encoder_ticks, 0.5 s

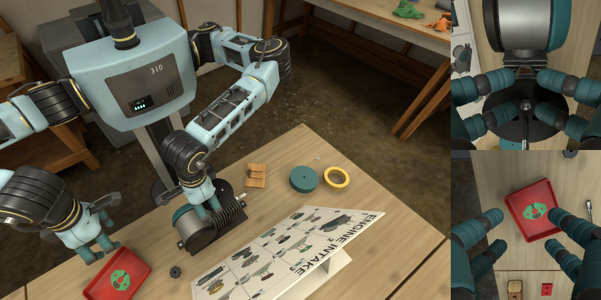R joints 119 67 -108 118 104 -92 50, 411 -266 216, 0 0 -100, 100 0 0, 41, tips 18 -29 131, 19 29 131, -19 28 131, -19 -29 131. L joints 102 9 -97 86 102 -86 74, 445 -35 177, -1 0 -100, -100 2 1, 16, tips 19 16 109, 19 -16 109, -19 -16 109, -19 16 109. Torso joints 654. Base. Camera 706 -87 723, -54 28 -79, 54 84 -7
3403,2811,815,3391,3228,999,2611,41,18,-29,131,19,29,131,-19,28,131,-19,-29,131,3209,2155,940,3026,3213,1074,2891,16,19,16,109,19,-16,109,-19,-16,109,-19,16,109,654,0,0,2048

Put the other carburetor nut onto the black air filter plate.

3403,2810,815,3391,3228,999,2612,42,18,-29,131,19,29,131,-19,29,131,-19,-29,131,3258,2203,987,3047,3252,1008,2907,17,19,17,109,19,-17,109,-19,-16,109,-19,16,109,654,0,0,2048
